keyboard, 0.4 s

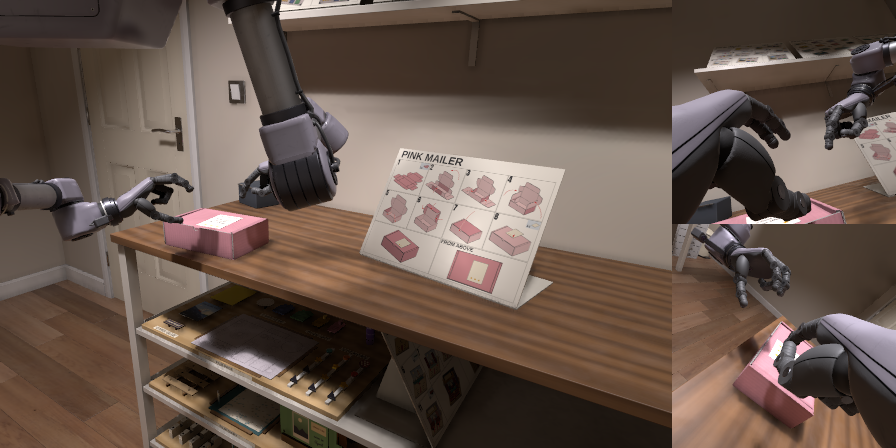R -159 266 1048, -22 97 9, -91 -24 35, 0, tips 33 78 95, 26 110 121, 5 40 64, -11 38 59, -27 36 55. L -355 267 1028, 87 38 31, -22 87 -45, 62, tips 15 -9 125, 24 -86 125, 5 -86 125, -11 -40 66, -27 -38 59. Base. Camera 1217, 1 29 96, 100 -2 0

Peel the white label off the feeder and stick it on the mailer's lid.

-
